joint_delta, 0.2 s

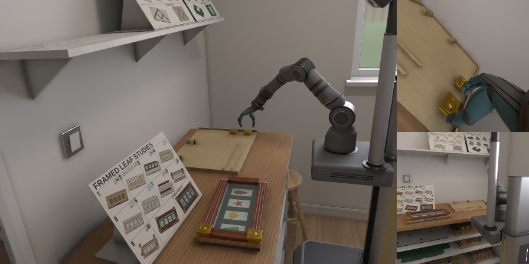R joints 7 37 -33 96 72 38 -84, 526 -227 65, 0 0 -100, 100 -1 0, 54, tips 13 6 104, 17 73 106, 3 73 106. Torso joints 558. Base. Camera 192 1463 702, 33 -87 -36, -94 -32 -7

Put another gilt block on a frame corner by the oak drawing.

R516523524504536480465501t500500500m500500500 B500500500
